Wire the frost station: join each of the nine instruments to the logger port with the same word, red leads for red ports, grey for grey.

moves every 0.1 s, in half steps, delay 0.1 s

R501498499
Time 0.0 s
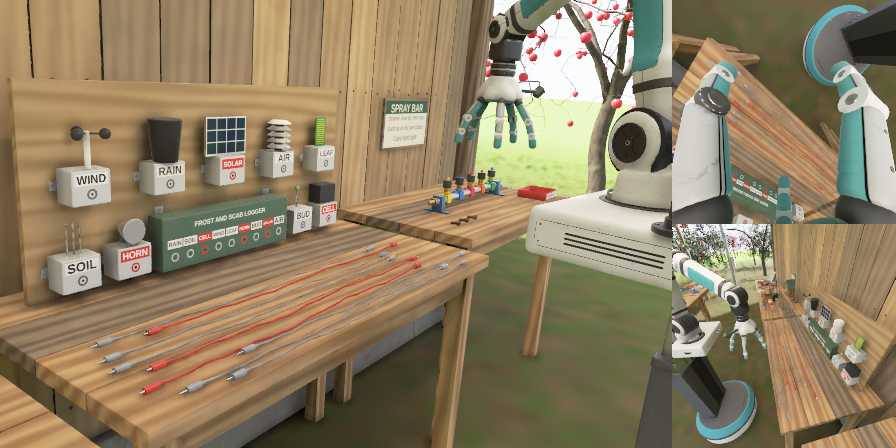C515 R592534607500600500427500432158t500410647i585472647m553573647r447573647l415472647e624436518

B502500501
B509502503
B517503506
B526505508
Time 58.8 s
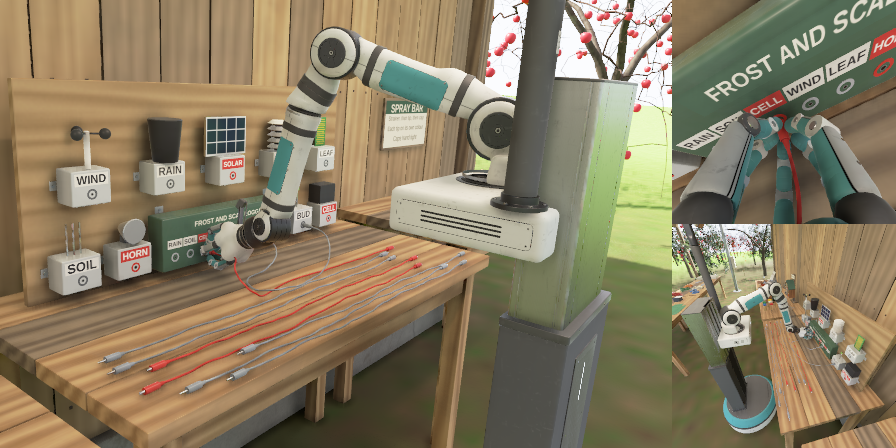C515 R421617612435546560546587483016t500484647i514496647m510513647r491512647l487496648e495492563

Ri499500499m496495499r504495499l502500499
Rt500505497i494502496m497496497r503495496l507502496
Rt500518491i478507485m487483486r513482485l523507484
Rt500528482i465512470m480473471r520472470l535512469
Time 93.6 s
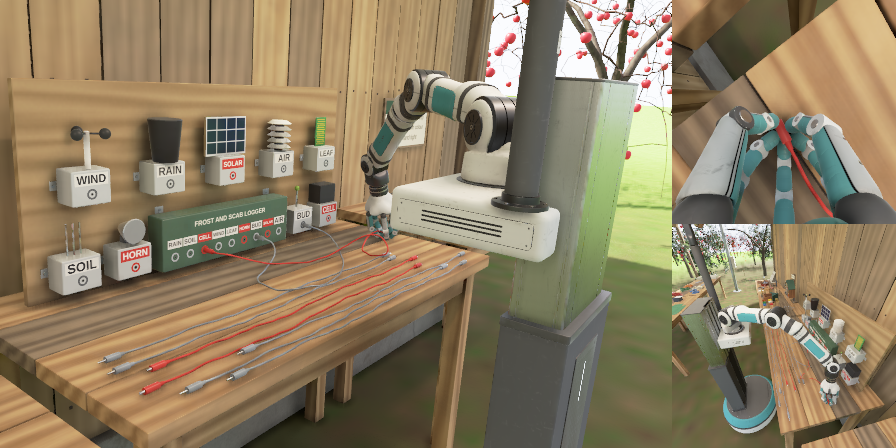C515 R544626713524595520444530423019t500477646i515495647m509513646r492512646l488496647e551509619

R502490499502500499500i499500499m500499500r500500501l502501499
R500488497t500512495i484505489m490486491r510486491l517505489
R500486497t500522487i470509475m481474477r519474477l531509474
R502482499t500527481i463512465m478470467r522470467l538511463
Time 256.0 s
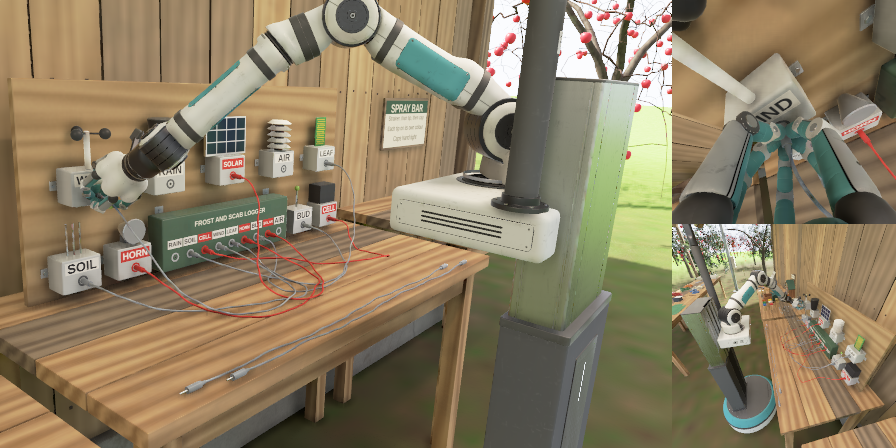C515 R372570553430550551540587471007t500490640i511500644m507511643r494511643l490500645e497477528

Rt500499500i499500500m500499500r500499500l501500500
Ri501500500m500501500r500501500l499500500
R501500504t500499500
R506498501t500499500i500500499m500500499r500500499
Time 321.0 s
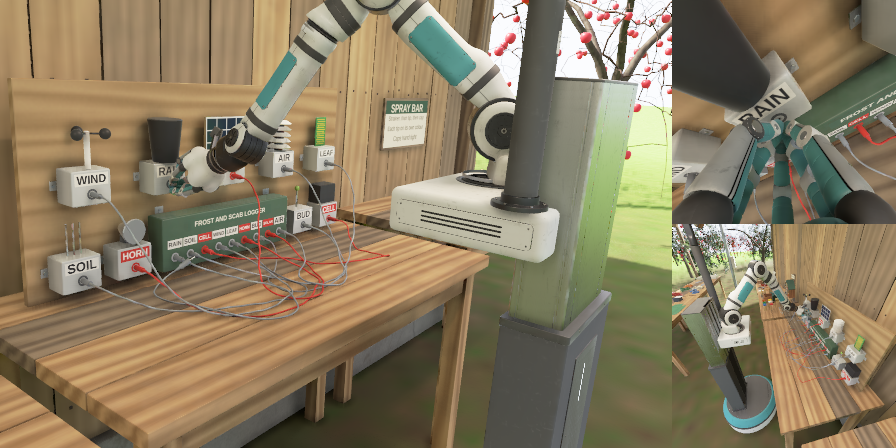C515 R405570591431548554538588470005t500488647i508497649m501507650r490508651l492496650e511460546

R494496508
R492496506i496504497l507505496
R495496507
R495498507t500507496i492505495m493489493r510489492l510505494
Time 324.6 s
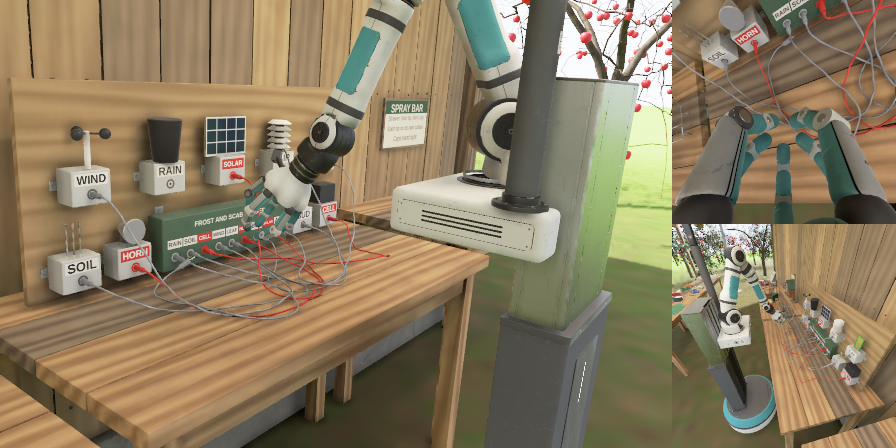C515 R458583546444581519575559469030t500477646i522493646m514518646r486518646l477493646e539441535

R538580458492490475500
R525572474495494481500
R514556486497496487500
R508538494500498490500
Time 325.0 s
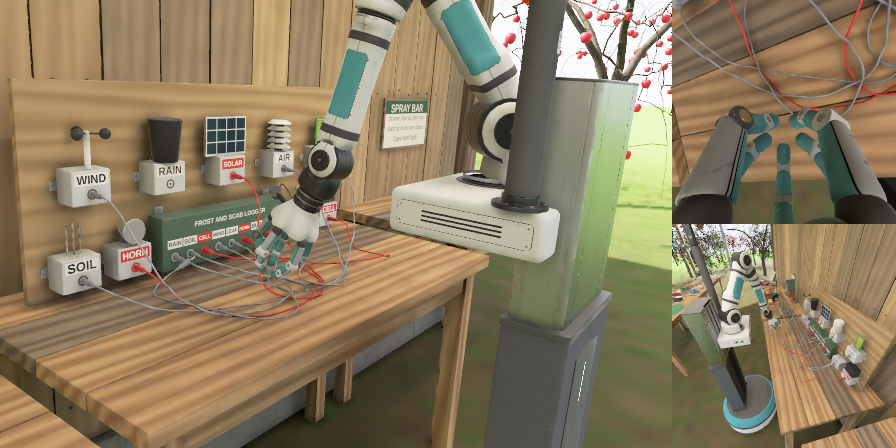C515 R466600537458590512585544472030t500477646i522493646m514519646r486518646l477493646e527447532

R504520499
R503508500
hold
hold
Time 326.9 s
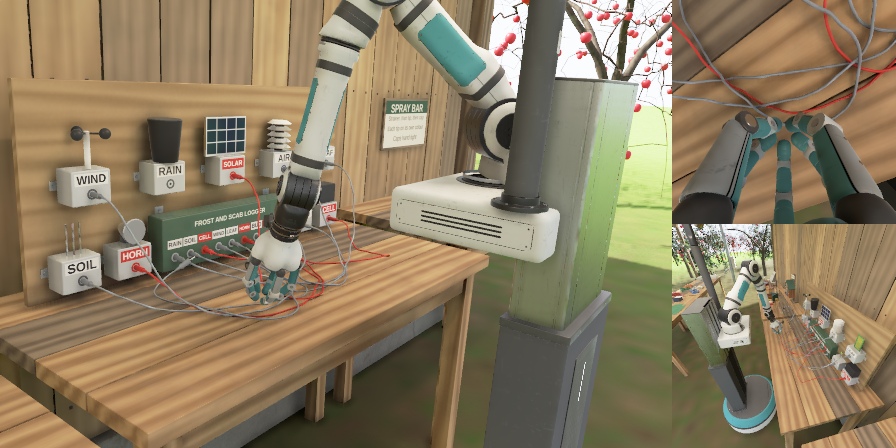C515 R461615539475594525578535447017t500483646i515495647m510513647r491513647l484495647e510461527

R503540500t500504500i495502500m497496500r503496500l505502500
R503528500t500506500i495502500m497496500r503496500l505502500
R503518500t500506500i494502500m497495500r504495500l506502500
R503512500t500506499i492502501m496494500r505494501l508503501
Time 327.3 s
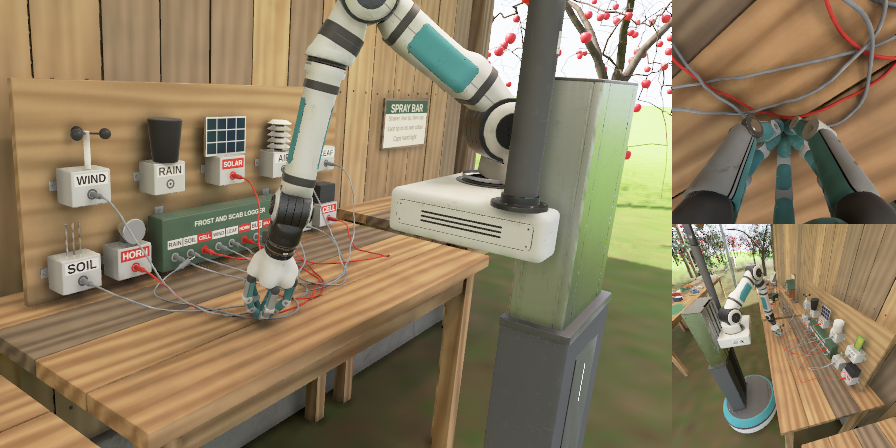C515 R461624539477594526576534444008t500488647i511497648m507510647r493510648l489496648e504468526

R503506500500500500500t500508499i491503500m495493501r505492500l509503500
R501508502t500509498i490504498m495493500r506492498l510503498
R509510498t500511498i490504496m494493498r506493497l510504496
R518510493t500513496
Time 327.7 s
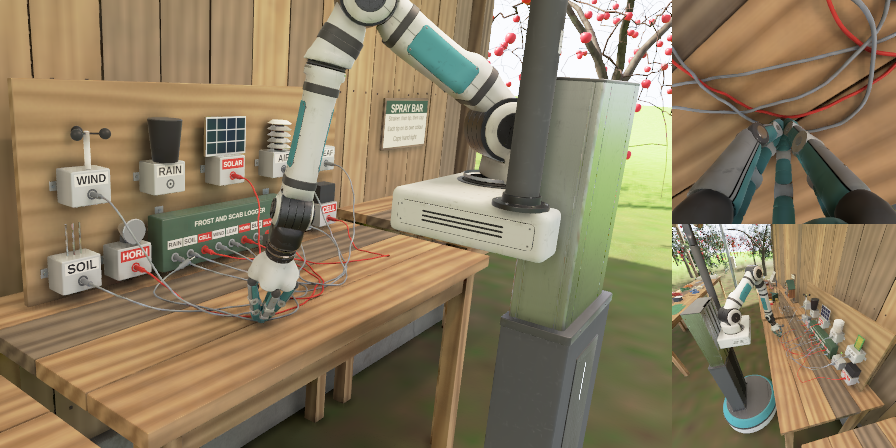C515 R461625539477594526576534444003t500488650i510495652m505506650r494507651l490496652e503469526

R525510487t500520488i475511486m486484488r515482488l525510486
R533508483t500532478i459516470m477472474r525470473l540516471
R536508483t500540467i447520452m469462456r532460455l552521452
R536506483i448520451
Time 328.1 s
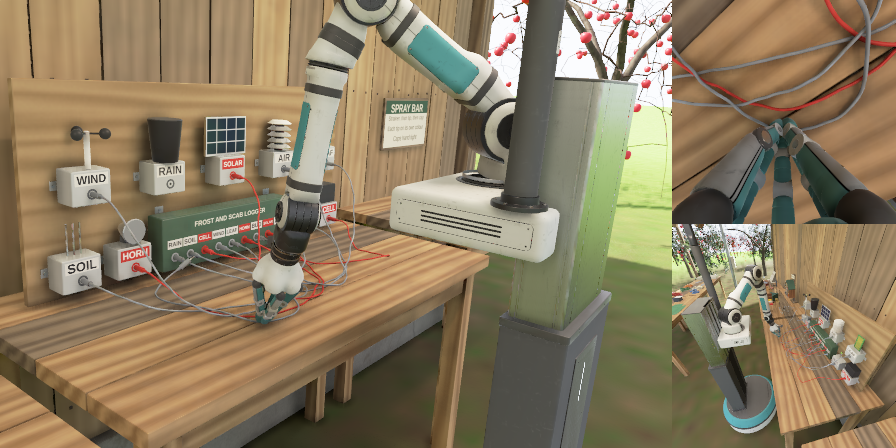C515 R464626537476594526575535444000t500490651i509494652m504502649r495503650l491494652e504468524

R537506482t500538469i448520452r531461455
R537506479
R539506475
R539506475
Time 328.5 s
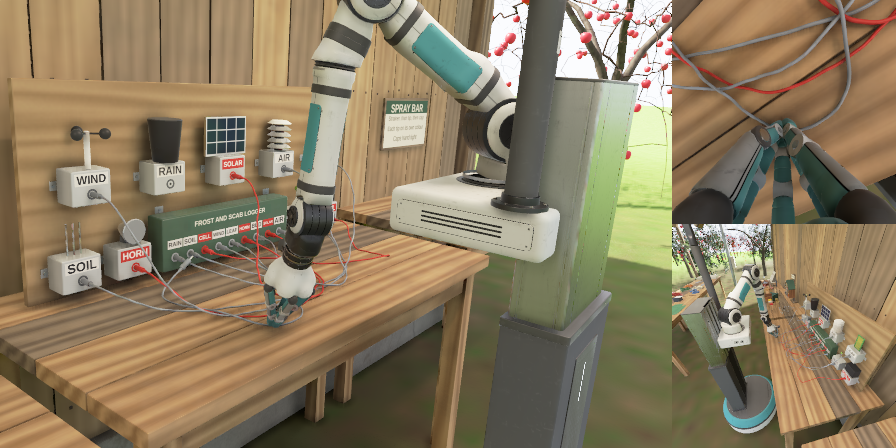C515 R470626533476593526575535444000t500491650i509494652m504501649r495503650l492495651e505467520

R539506475
R541506477
R539506478
R539506478
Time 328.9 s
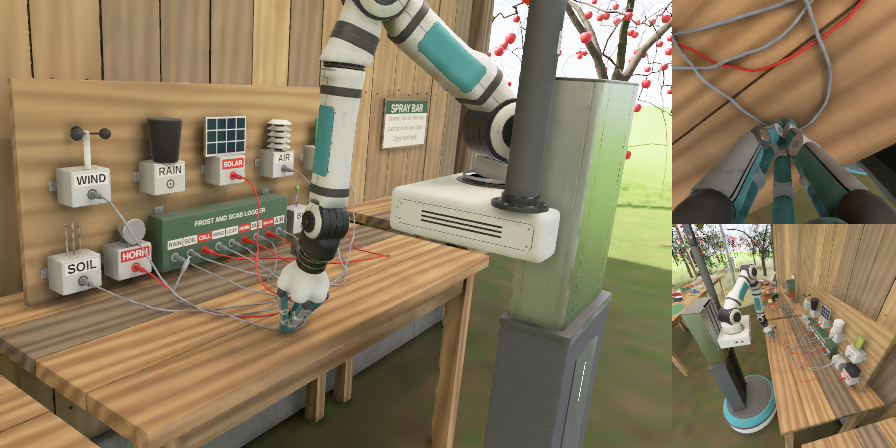C515 R477626527476593526575535444000t500491650i509494652m504501649r495503650l492495651e507467515

R539506475
R538506477
R527502485
R516496494
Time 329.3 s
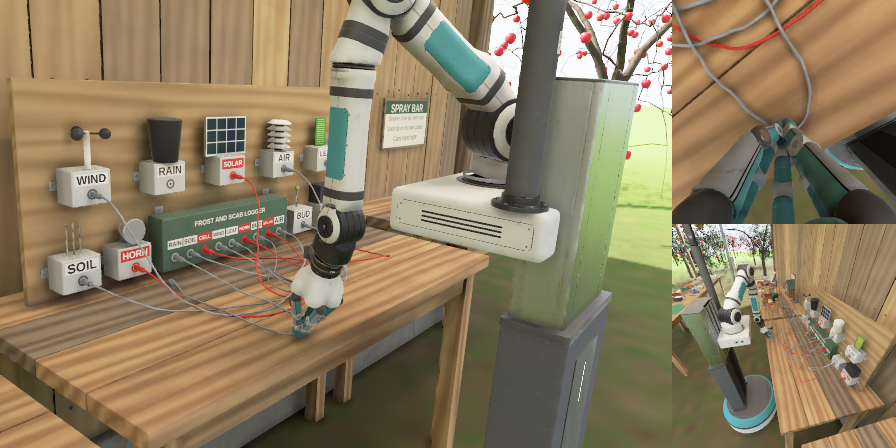C515 R484626522476593526575535444000t500491650i509494652m504501649r495503650l492495651e510466510

R507484499
R503468503t500537470
R484458516t500530477i457517464m476470468r526468466l542516464
R463458533t500508491i481509484m491490487r511488486l518508484
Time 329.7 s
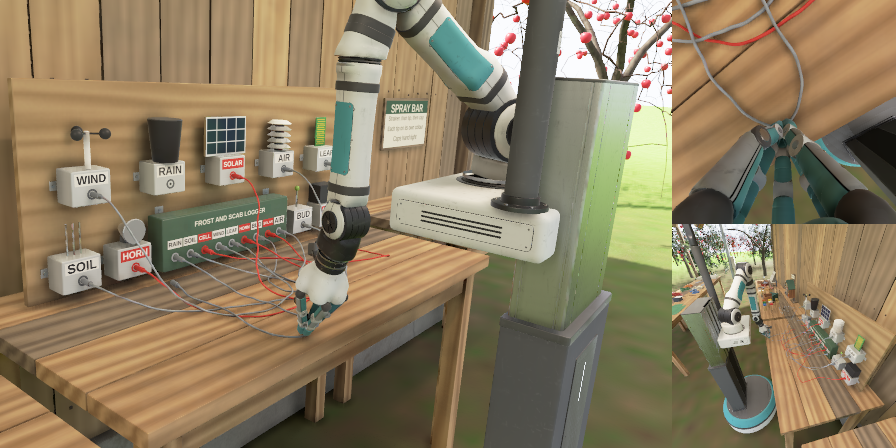C515 R486622521477594526576534444000t500491650i508495652m504502649r495504650l492495651e513463510

R451458541t500489497i509500495m507512497r494510496l491499495
R451460541t500484499i518497498m513519500r488517499l481496498
R468472527t500488499i514498496m510514499r491512498l486498497
R489488512i509498499l491498499
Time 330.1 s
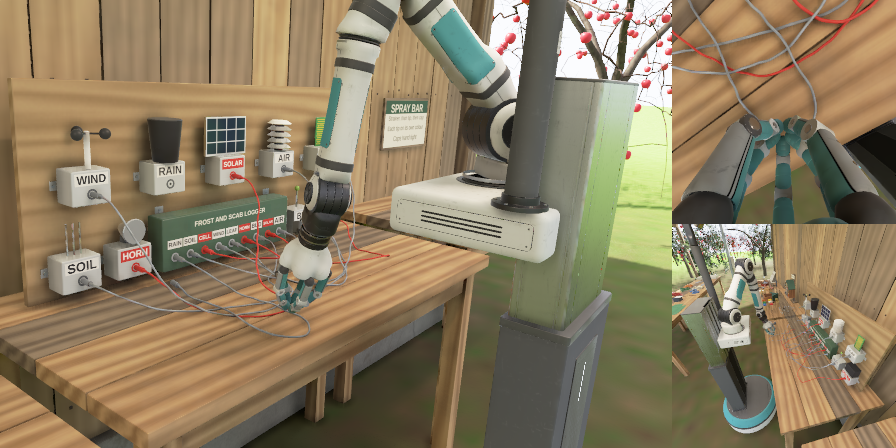C515 R476613529477594526576534444013t500483647i514495648m508510646r491511647l486495647e516456520

R500496503r499502499
hold
Ri499500500m500501500
hold
Rt500501500m499500500r501500500l501500500
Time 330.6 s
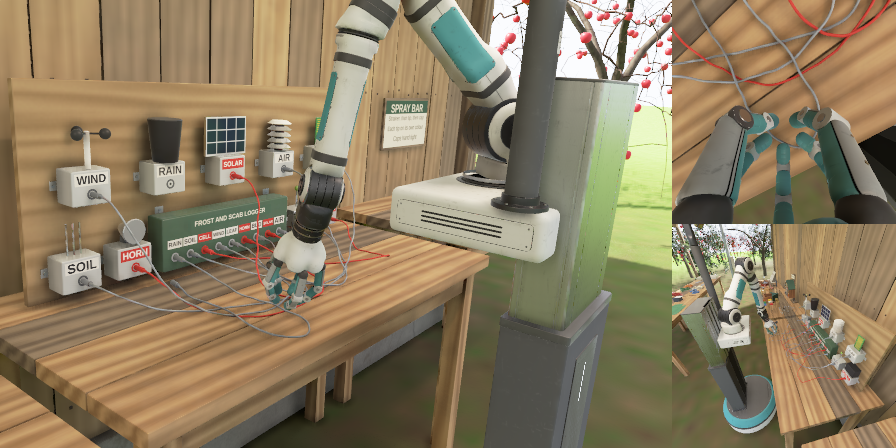C515 R474612531477594526576534444031t500476646i522493647m514519647r486518647l477493646e517455521

hold
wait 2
R477506498t500502501i497501500m498498500r502498500l502501500
R455512496498500501500t500504501i495502500m497496500r503496500l504501500
R446514498497500503500t500504500i495502500m497496500r503496500l504501500
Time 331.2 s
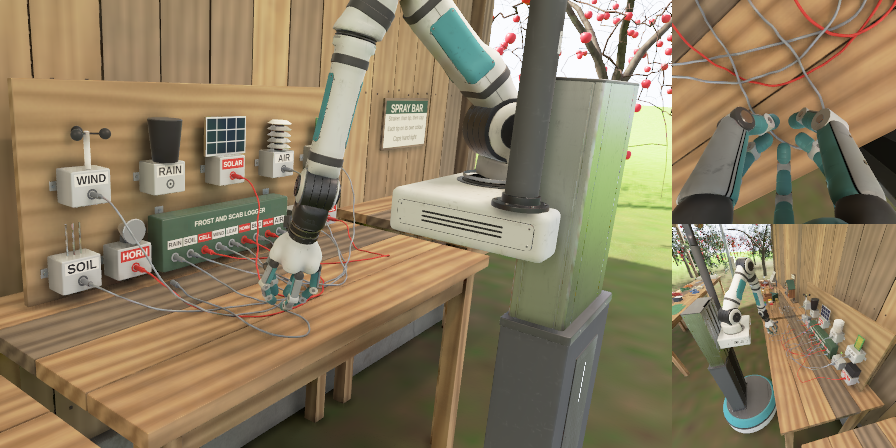C515 R471613530477594526576534444028t500478647i521493647m513518647r487518647l479493646e516456521

R446512498t500506500i495502500m497496500r503495500l505501500
R448512497497502503500t500506500i494502500m497496500r504495500l505501500
R452514496t500505500i494502500m497496500r504495500l505502500
R470526499t500506500i494502500m497496500r504495500l505502500
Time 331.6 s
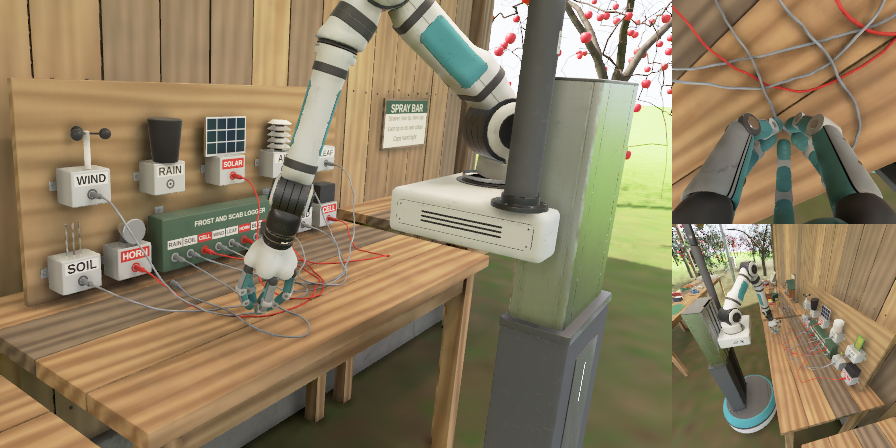C515 R458616529476594524575534443015t500485647i515495647m510513647r491512647l484495647e510461522

R492538499t500506500i494502499m497496500r504495499l505502500
R502536499t500506500i494502499m496495500r504495499l505502500
R503526500t500506499i492502501m496495499r505494501l506502499
R503518500t500506499i492502501m495493501r504494501l507502499
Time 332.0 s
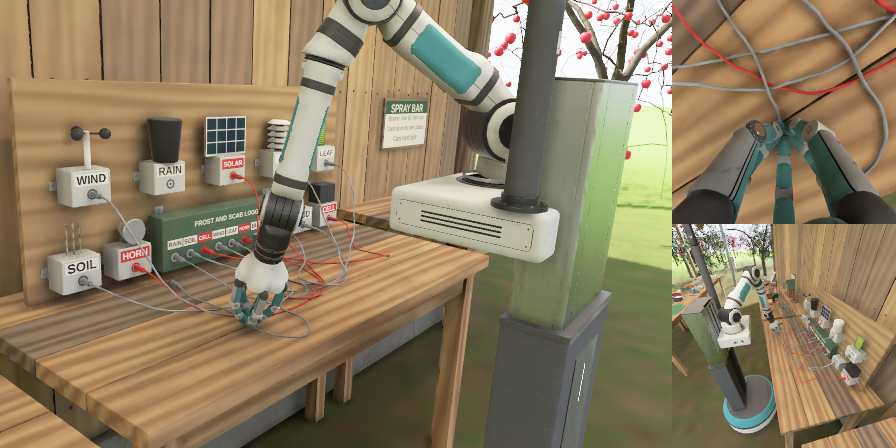C515 R456624529476594524575534443006t500490648i511497648m507510648r494509648l488496648e505468521

R503512500t500507498i492502499m494492500r505494499l509503501
R503506500t500510499i490503496m493491498r505493497l509503500
R504510502m494492497l511504497
R516510497t500512495i488505495m493492495r507493496l513505494
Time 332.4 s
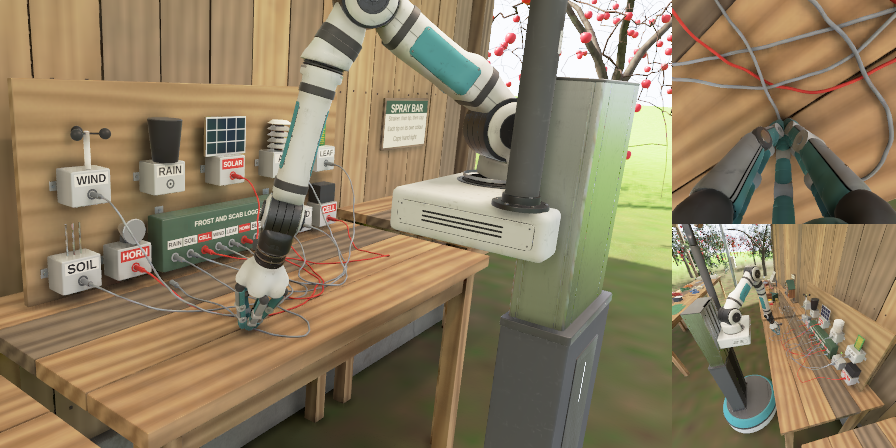C515 R456625529475594524575534443001t500490651i510496652m505506651r494506651l489495652e503470521

R530508493t500521487i472510485m484480486r516480486l529510484
R539506491t500532477i456515468m475468471r526469471l544517468
R542506488t500539468i447519452m470461456r532462456l553521452
R542504488500500500500i448518452m471461455r532462455l552522451
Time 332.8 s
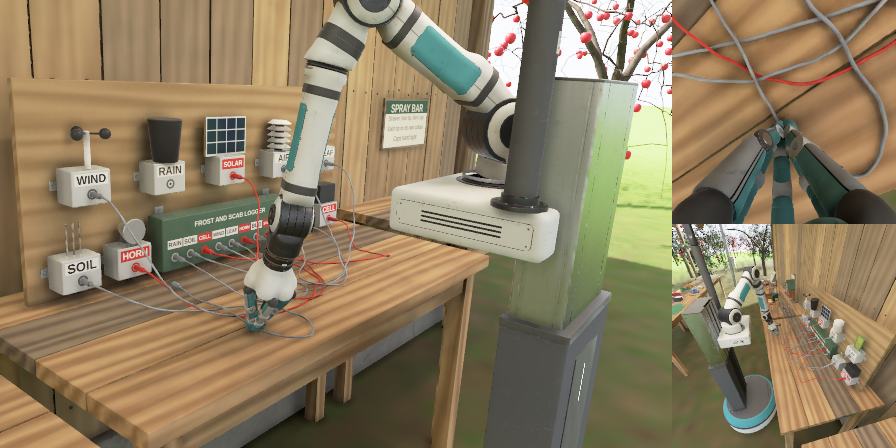C515 R461626527475594524574534443000t500492650i508496651m503503649r494502650l490494652e504469519

R541504490m472461456
R541504490t500538470
R542504491
R542504491
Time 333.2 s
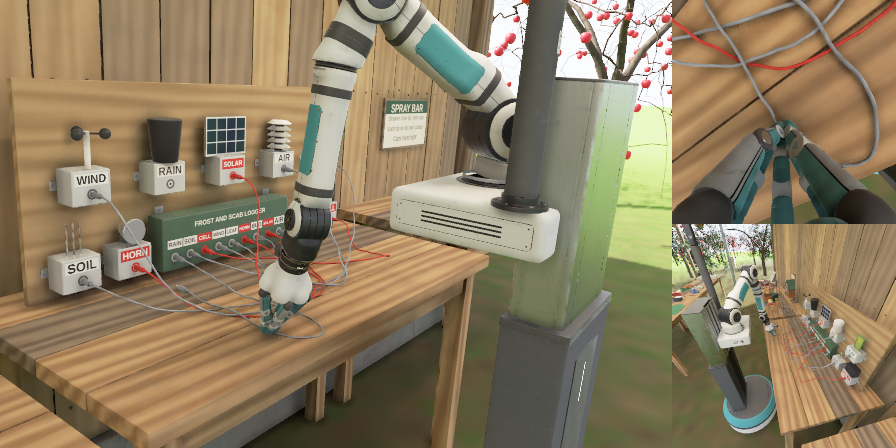C515 R469626525475594524574535443000t500492650i508496651m502503649r494501649l491493652e506468516

R539504491
R527500495
R514492499
R506478501
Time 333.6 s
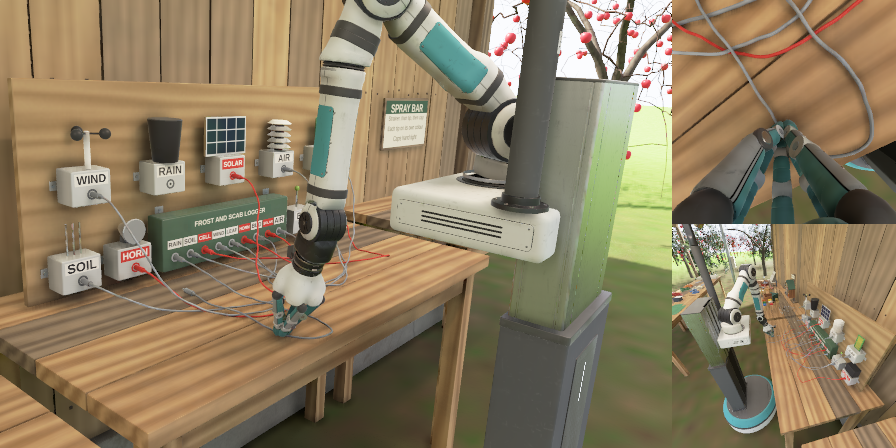C515 R474626523475594524574535443000t500493650i508496651m503503649r494502650l491494652e508467514

R500464503t500537471i450517454m472461457r531463457l551521453
R487458513t500526480i461513469m479471471r524473471l539517468
R477458522t500502494i487505488m495493490r508495490l514508487
R481472518t500486497i513497497m511514499r492516498l488499496
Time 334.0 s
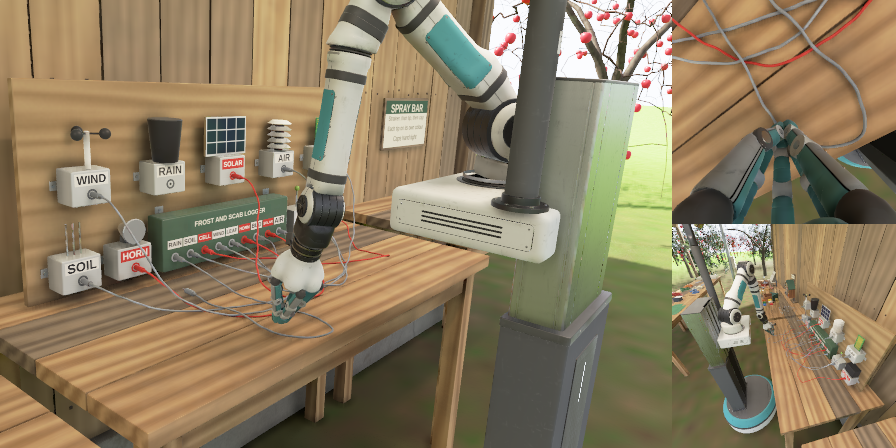C515 R472618524475594524574534443000t500492649i509496652m503504650r494502650l490494652e512462516

R494488508t500484499i518496498m514518500r489518500l483498498
R501496502t500487500i512497497m510513499r492514499l488499497
Ri507498498
Rl499500498
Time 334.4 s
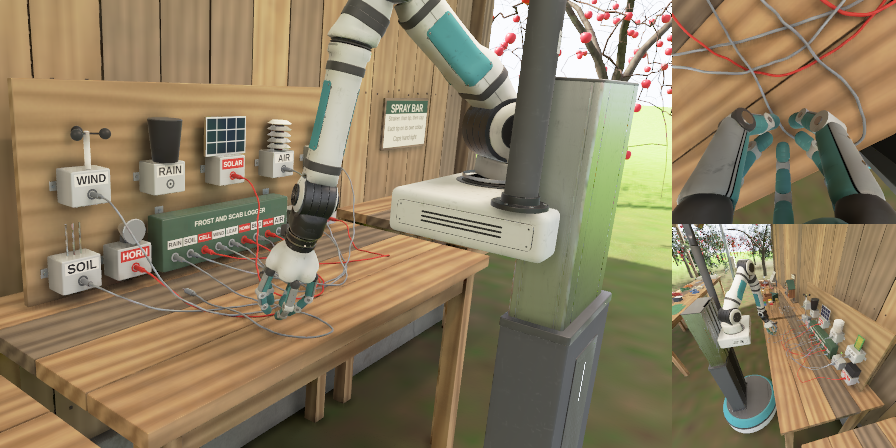C515 R470616526475594524574534443029t500477647i522493648m514518648r486517647l478493648e514459519

Rm500500499
hold
Ri499500500r501500500
Rt500501500m499500500l501500500
hold
R500494503
R492476509504498502500
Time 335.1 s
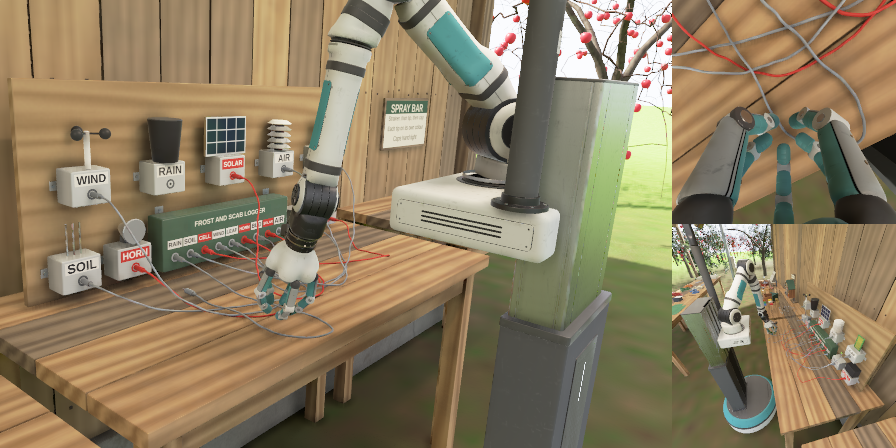C515 R470616526475594524574534443030t500477647i522493646m514518646r486519647l478493647e514459519

R482458515507498502500
R471458524509498498500
R460468530509498492500
R454480535508500488500
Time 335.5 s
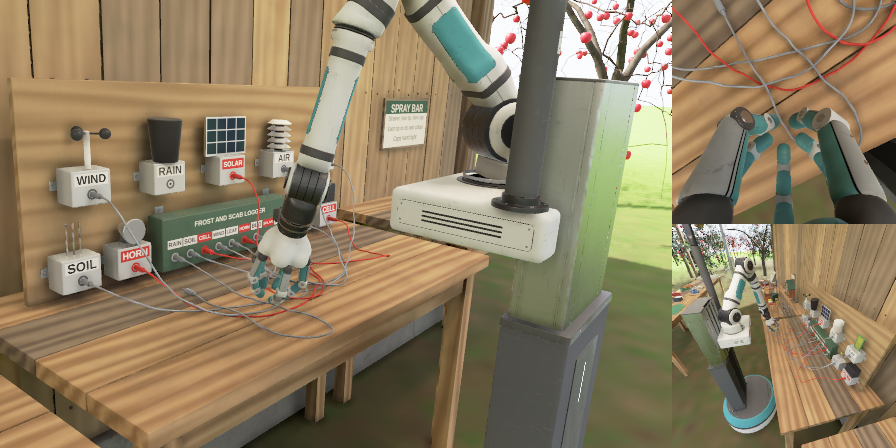C515 R465608530476593529576537446030t500477647i522493646m514518646r486518647l478493647e517455521

R453486537505500488500
R453490537501500486500
R453492537496502483500
R451496538490502485500
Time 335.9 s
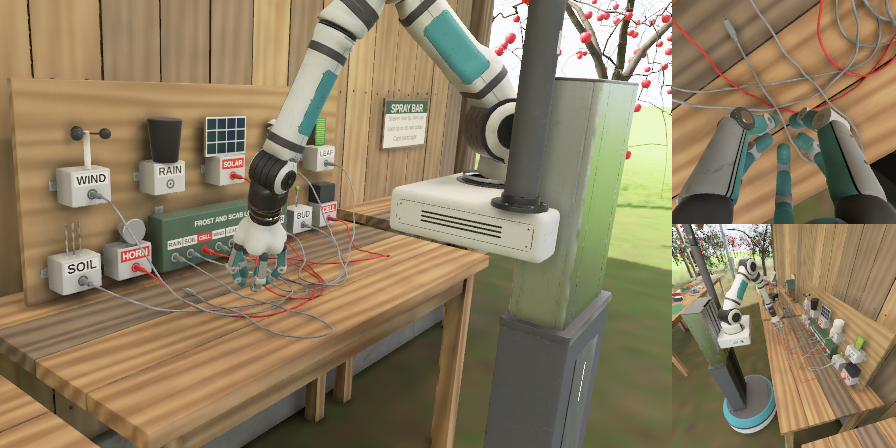C515 R455605539486594531579530446030t500477647i522493646m514518646r486518647l478493647e514457525

R451500538486502486500
R452510540485502489500
R455518537488502492500
R466522528492502496500
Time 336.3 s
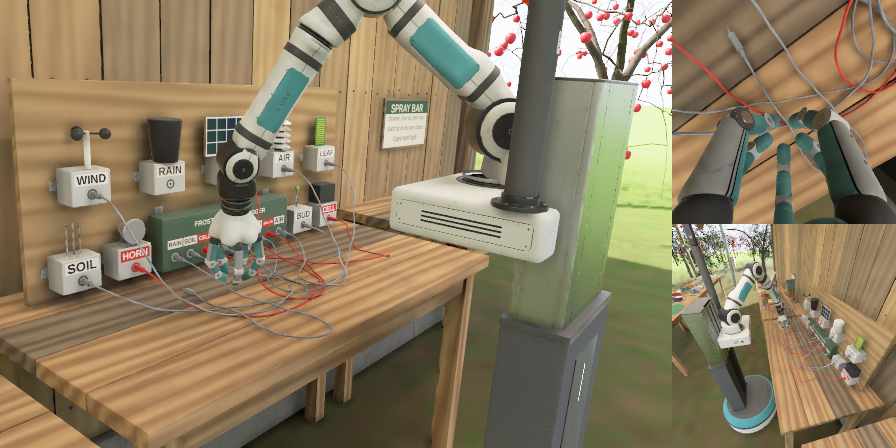C515 R444607547496598521580516442030t500477647i522493646m514518646r486518647l478493646e508463533

R478520518497502500500
R492514509500502500500
hold
R501500502
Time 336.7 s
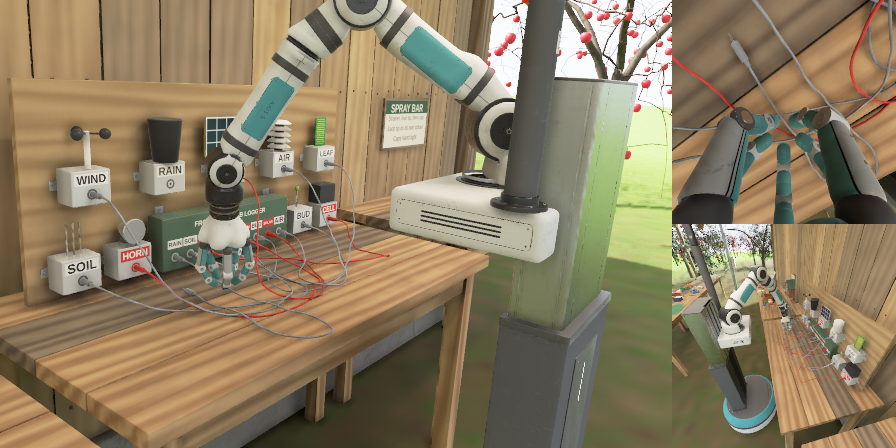C515 R439611550498598519579513441030t500477647i522493646m514518646r486518647l478493647e503469537

hold
hold
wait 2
R489500512500502503500
R475504523499506506500
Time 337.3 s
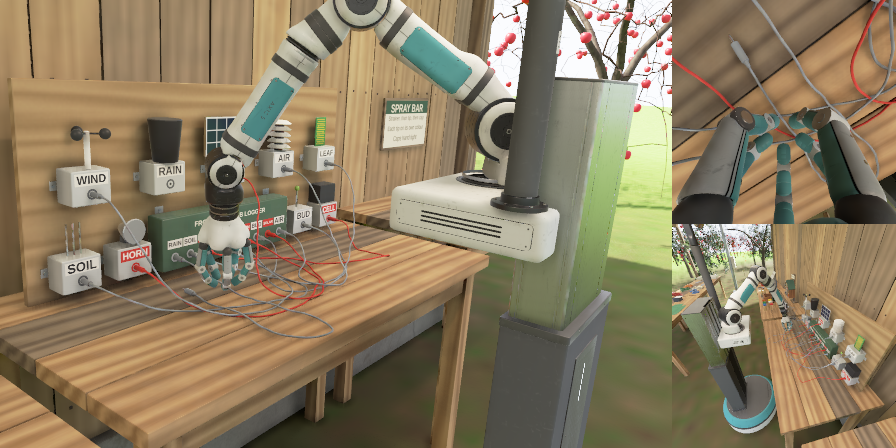C515 R439612550498598519579514441030t500477647i522493646m514518646r486518647l478493646e503469537

R472508529498508504500
R472508529500506503500
R473506527501506504500
R477504522499506506500
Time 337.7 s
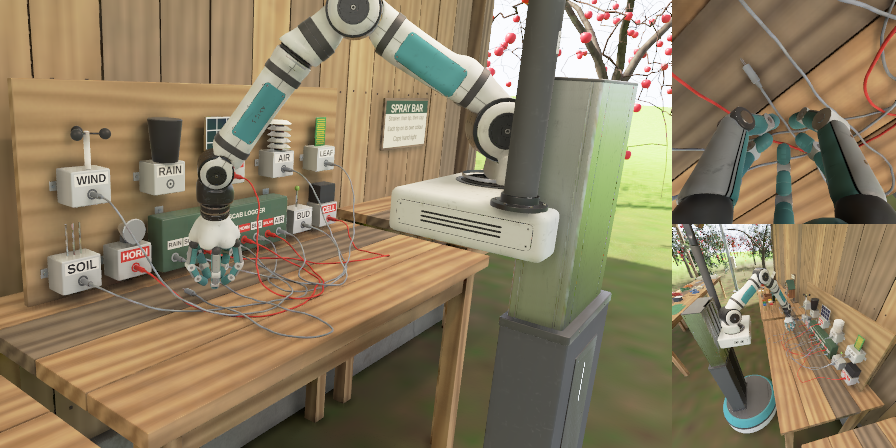C515 R432614557496598519576515437030t500477647i522493646m514518646r486518647l478493647e500473540

R486502514
R495500507
hold
R501498502
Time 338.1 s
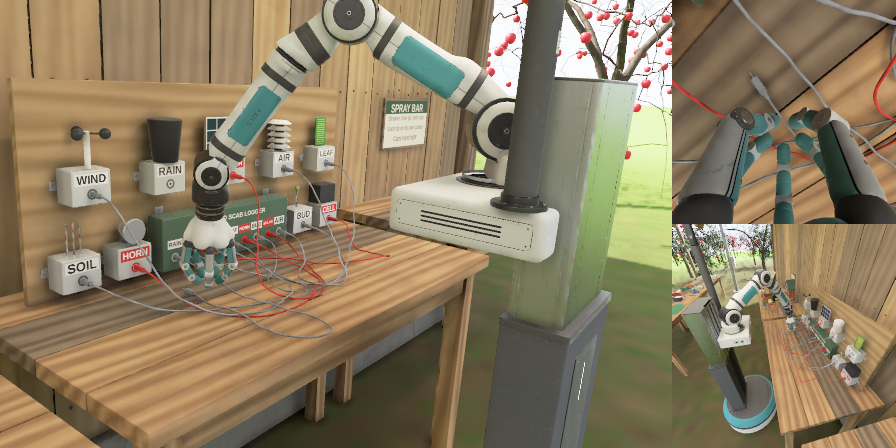C515 R429614559494598519574517435030t500477647i522493646m514518646r486518647l478493646e499475542

hold
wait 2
R486510514
R469522531500502500500
R459528539
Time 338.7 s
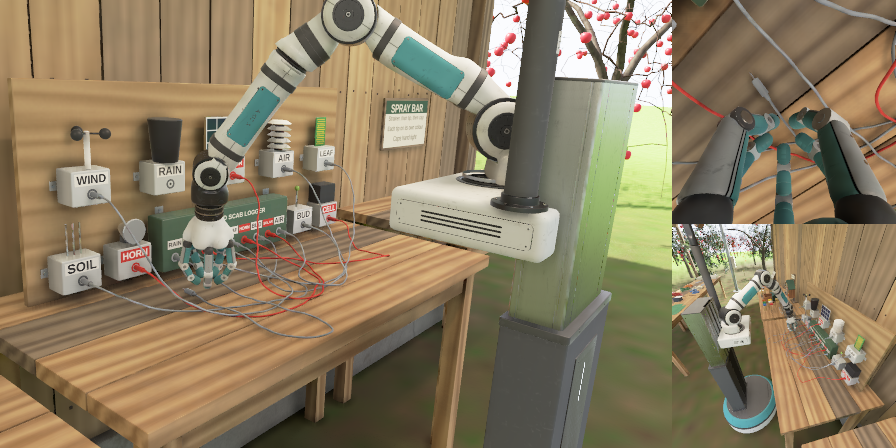C515 R427615560494598519574517435030t500477647i522493646m514518646r486518647l478493646e498477542

R461526538
R473524527
R486522514
R495518507
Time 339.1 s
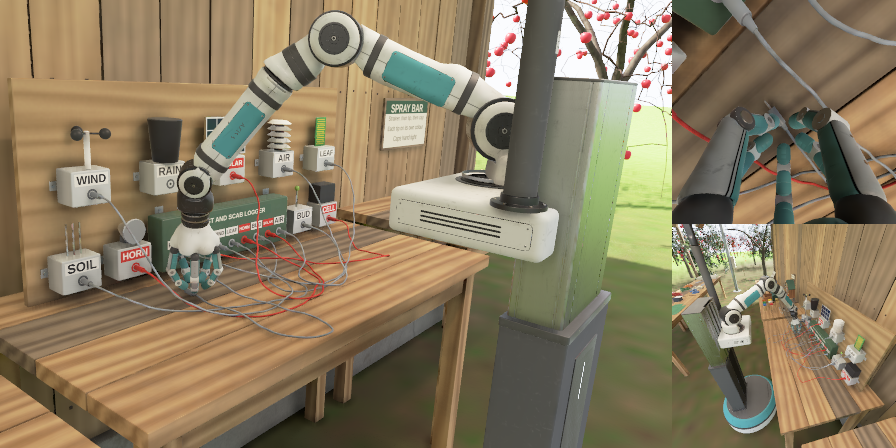C515 R419622568495598519574516434030t500477647i522493646m514518646r486518647l478493647e493487546

R500516503
R501510502500500500500
R503508500
R503508503t500498501
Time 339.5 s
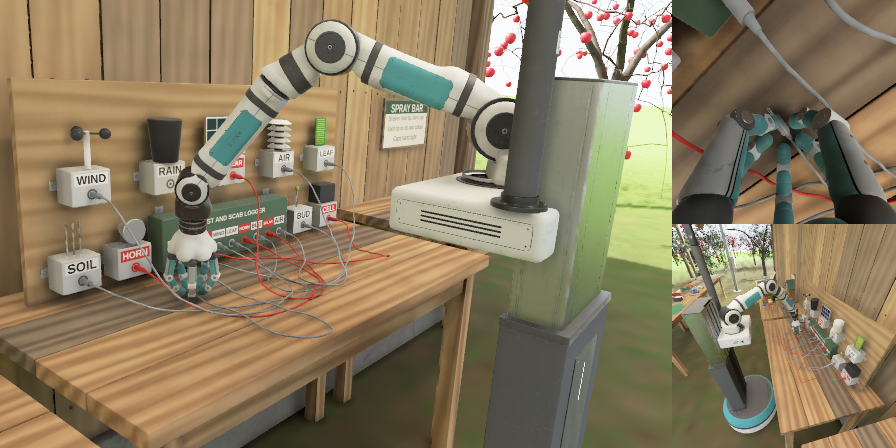C515 R418625569495598519574517434029t500478646i522493646m514518646r486518647l478493646e492490547

R501508504
R499508506500500500500
R498510507501500502500t500500501i499500500m499499500r501499500l501501500
R498506510504500505500t500499501i496501500m497497500r503496500l504502500
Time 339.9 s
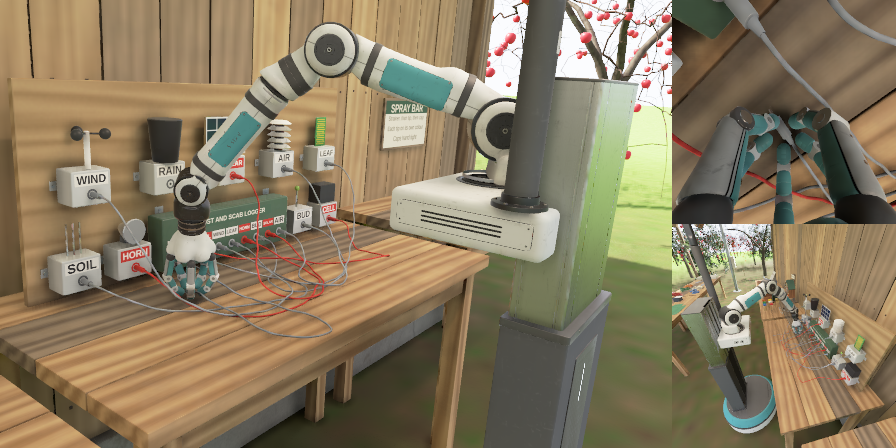C515 R417626570494598519574517435029t500478646i522493646m514518646r486518646l478493646e491491547

R498506510508500506500t500498501m497496500l505502500
R498506510510500510500i496502500m497496500r502497501l505501500
R496506508510498512500i495502500m501501500r498502501l505501500
R498506507510498512500l505501500
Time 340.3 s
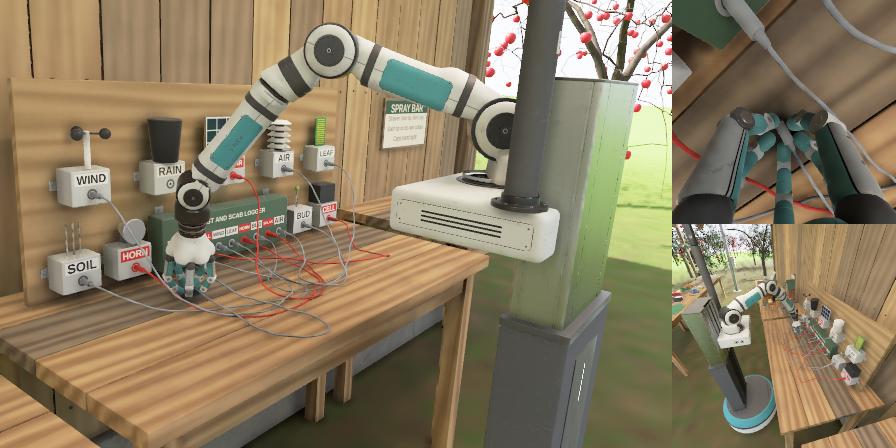C515 R415626572489596524573524436023t500477647i518494646m511515646r490513645l483495647e491491547

R498504504509498511500i495501500l505502500
R500502503508498509500i495501500l505502500
R500498503505498506500i495502500l505502500
R501494502i499500500
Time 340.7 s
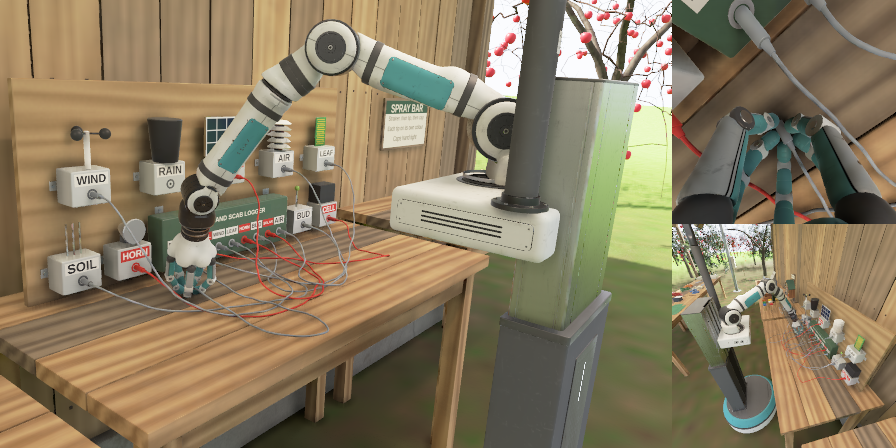C515 R414626573482594530571534439024t500477647i514495647m512515645r490514645l488496647e492490545

R503492500501500502500t500512494i484505489m492489493r507490494l516505489
R503488500t500523487i470509476m483477481r516478482l530509475
R503484500501500502500t500528481i462512463m478470470r522470470l538511461
R503480500t500518488i462513463r520475473
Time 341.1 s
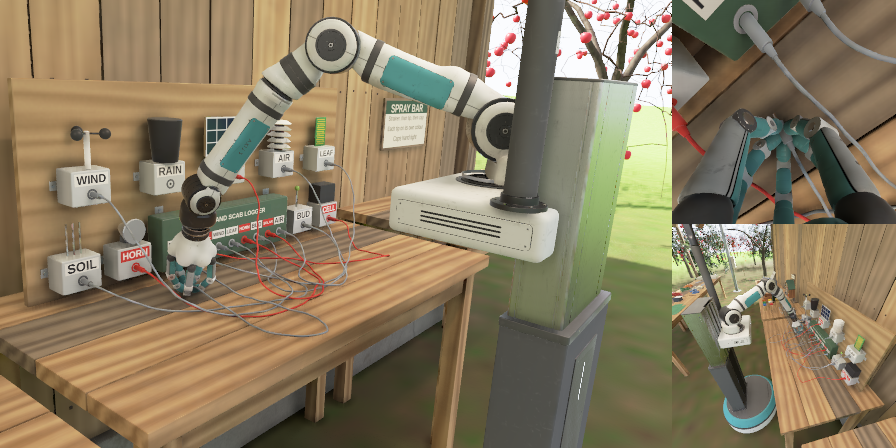C515 R414625573481593531571535439012t500487642i512496646m510512643r491510643l490497647e492489545

R503476500t500512492i462511463m479476474l537511464
R504468499i463510466l536511465
R506464498r520477474
R503474497i463510465m479476474
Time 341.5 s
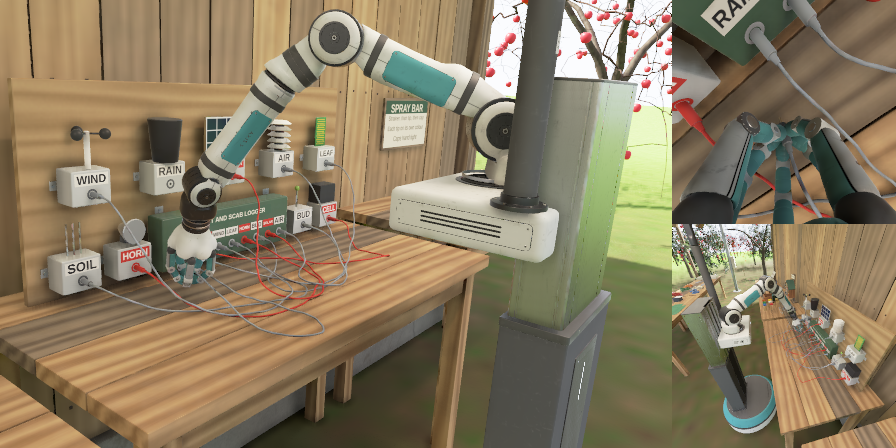C515 R414620573480593532571536439007t500491640i512498645m510510642r492509642l491498646e494485545

hold
R503498500
hold
R503492503t500511493m478477474r521477474
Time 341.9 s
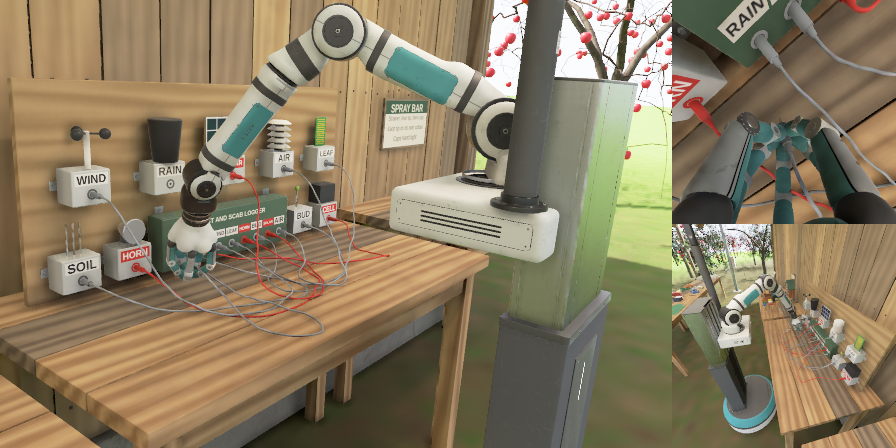C515 R414617572480593531571536439007t500491640i512498645m510510642r492509642l491498646e495483544

R504464507507500505500
R506436513515500508500
R510422512525498511500i462509464m477477474l536511464
R513422510531496516500
